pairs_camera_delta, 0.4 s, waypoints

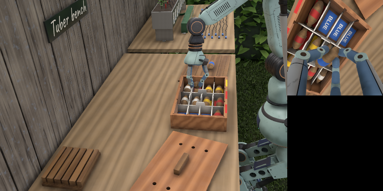R 228 -54 1414, 3 95 30, -99 -3 17, 22, tips 0 -24 148, 11 9 147, -15 11 147. Base. Camera 846, -9 -86 -50

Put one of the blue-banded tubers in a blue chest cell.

position x=-23 y=+80 z=-41 rotation rx=-3.4 ry=-0.3 rz=+1.0 grip=-15 thumb thumb_x=+0 thumb_y=+19 thumb_z=-8 index index_x=-5 index_y=-12 index_z=-5 middle middle_x=+6 middle_y=-12 middle_z=-5 | base forward=+0 left=+0 turn_left=+0.0
